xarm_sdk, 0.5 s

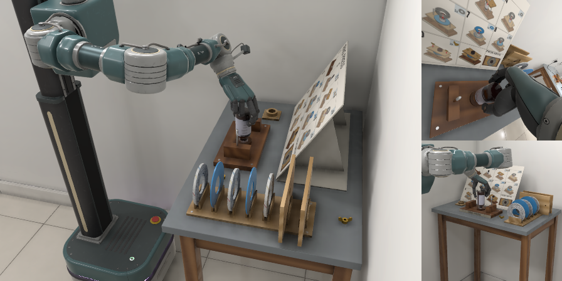R 557 17 889, 0 -1 -100, 84 -55 0, 52, tips 15 13 125, 24 81 125, 6 81 125, -10 41 66, -21 39 59. Base. Camera 842 -1023 1540, -29 77 -56, 95 32 -5
arm.set_servo_cartesian([557.4, 16.7, 889.4, 179.8, 0.5, 56.7])
arm.set_gripper_position(463)
arm.move_thumb(15.1, 13.3, 124.5)
arm.move_index(23.6, 80.6, 125.3)
arm.move_middle(6.5, 80.6, 125.4)
arm.move_ring(-10.0, 40.7, 65.7)
arm.move_little(-21.4, 39.0, 58.7)
base.move(0.0, 0.0, 0.0)

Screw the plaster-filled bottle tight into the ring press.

arm.set_servo_cartesian([556.8, 15.4, 889.7, 180.6, 0.1, 119.5])
arm.set_gripper_position(467)
arm.move_thumb(14.9, 13.3, 124.5)
arm.move_index(23.6, 80.4, 125.3)
arm.move_middle(6.5, 80.5, 125.4)
arm.move_ring(-10.0, 40.2, 65.7)
arm.move_little(-21.1, 39.1, 58.8)
base.move(0.0, -0.1, 0.0)
